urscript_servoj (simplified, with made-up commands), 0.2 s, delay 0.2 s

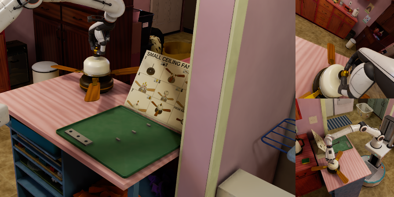R joints 25 46 60 14 84 -116, 743 -165 188, -1 0 -100, 58 82 -1, 10, tips 24 44 154, 25 88 156, 9 62 101, -14 57 91, -30 56 81. Torso joints 564. Base. Camera -763 -1047 765, 84 33 -42, 39 -92 6
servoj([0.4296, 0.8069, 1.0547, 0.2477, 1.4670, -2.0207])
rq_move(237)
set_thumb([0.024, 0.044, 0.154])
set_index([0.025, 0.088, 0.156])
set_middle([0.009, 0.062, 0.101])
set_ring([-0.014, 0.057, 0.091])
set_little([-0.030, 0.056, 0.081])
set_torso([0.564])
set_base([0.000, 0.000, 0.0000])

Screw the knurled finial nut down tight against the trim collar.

servoj([0.3924, 0.5604, 1.4574, 0.4366, 0.8516, -1.3876])
rq_move(255)
set_thumb([0.025, 0.049, 0.153])
set_index([0.026, 0.083, 0.155])
set_middle([0.009, 0.062, 0.095])
set_ring([-0.014, 0.058, 0.084])
set_little([-0.030, 0.058, 0.076])
